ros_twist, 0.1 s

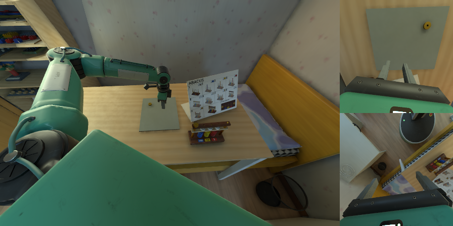R 375 -418 463, 0 0 -100, 0 100 0, 110. L 547 292 135, 0 0 -100, 95 32 0, 36. Base. Head 27 51. Camera 122 34 661, 56 29 -78, 45 -89 0

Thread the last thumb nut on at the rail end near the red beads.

right_twist: {linear: {x: 0.000, y: 0.000, z: 0.000}, angular: {x: 0.00, y: 0.00, z: 0.00}}
right_gripper: {position: 0.110}
left_twist: {linear: {x: 0.021, y: 0.066, z: -0.022}, angular: {x: -0.01, y: 0.01, z: 0.74}}
left_gripper: {position: 0.036}
cmd_vel: {linear: {x: 0.000, y: 0.000}, angular: {z: 0.00}}
head: {pan: 0.00, tilt: 0.00}
